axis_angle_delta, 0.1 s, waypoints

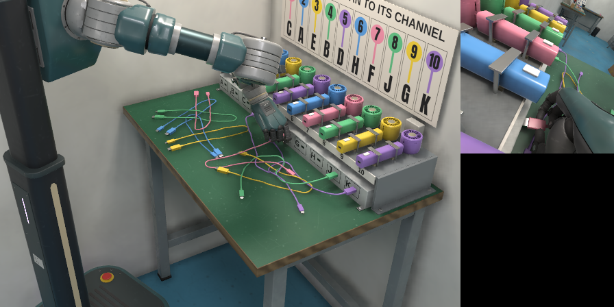R 493 -342 24, 24 -6 -97, -36 -93 -3, 2, tips 12 35 105, 19 59 107, 7 46 62, -10 43 56, -22 42 51. Base. Camera -658 -1131 892, 63 54 -55, 65 -76 0

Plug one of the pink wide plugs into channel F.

position: 0.0 0.1 0.0; rotation: -0.44 -0.41 0.80 0.1; gripper: 0.0; thumb: 0.7 1.7 -1.0; index: 0.3 -1.8 -1.0; middle: 0.0 0.0 0.0; ring: 0.0 0.0 0.0; little: 0.1 -0.1 0.1
base: 0.0 0.0 0.0
